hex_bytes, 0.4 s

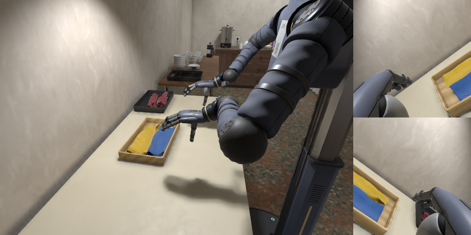R 99 417 1081, -42 90 8, -89 -43 17, 96, tips 15 -12 123, 21 106 124, 4 107 125, -13 107 121, -28 104 102. L 6 416 713, -41 91 8, 89 42 -18, 96, tips 15 12 123, 21 -104 125, 4 -106 126, -12 -107 122, -28 -104 102. Base. Camera 1409, 0 44 90, 100 1 0

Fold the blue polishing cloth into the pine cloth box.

done
